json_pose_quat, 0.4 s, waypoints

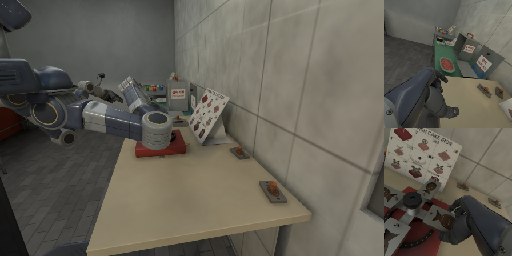R 484 -238 149, 19 19 -96, 70 -72 0, 34, tips 16 13 124, 15 78 125, 6 45 63, -10 43 56, -22 42 51. L 636 244 200, 66 -49 -58, -60 -80 0, 48, tips 14 -4 124, 15 -90 126, 6 -44 74, -10 -40 66, -21 -39 59. Base. Camera -161 -855 443, 79 52 -33, 56 -83 0
{"right": {"position": [0.484, -0.238, 0.149], "rotation": [0.053, -0.918, -0.371, -0.127], "gripper": 0.034, "thumb": [0.016, 0.013, 0.124], "index": [0.015, 0.078, 0.125], "middle": [0.006, 0.045, 0.063], "ring": [-0.010, 0.043, 0.056], "little": [-0.022, 0.042, 0.051]}, "left": {"position": [0.636, 0.244, 0.200], "rotation": [0.145, 0.842, -0.280, 0.437], "gripper": 0.048, "thumb": [0.014, -0.004, 0.124], "index": [0.015, -0.090, 0.126], "middle": [0.006, -0.044, 0.074], "ring": [-0.010, -0.040, 0.066], "little": [-0.021, -0.039, 0.059]}, "base": [0.000, 0.000, 0.000]}

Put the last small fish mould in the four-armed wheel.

{"right": {"position": [0.484, -0.239, 0.140], "rotation": [0.054, -0.918, -0.371, -0.127], "gripper": 0.019, "thumb": [0.017, 0.032, 0.122], "index": [0.017, 0.060, 0.122], "ring": [-0.010, 0.044, 0.055], "little": [-0.021, 0.042, 0.051]}, "left": {"thumb": [0.015, -0.004, 0.124], "index": [0.015, -0.089, 0.126]}}
